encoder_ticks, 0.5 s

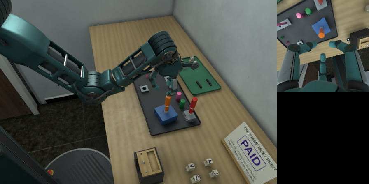R joints 36 28 103 28 -101 147, 478 -226 205, -3 1 -100, -98 -19 3, 41, tips 0 -28 152, 25 14 152, -25 14 152. Torso joints 724. Base. Camera 51 -531 757, 45 49 -75, 73 -69 -1
2454,2366,3217,2364,897,3716,41,0,-28,152,25,14,152,-25,14,152,724,0,0,2048

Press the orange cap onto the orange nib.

2456,2362,3256,2368,862,3733,41,0,-28,152,25,14,152,-25,15,152,724,0,0,2048
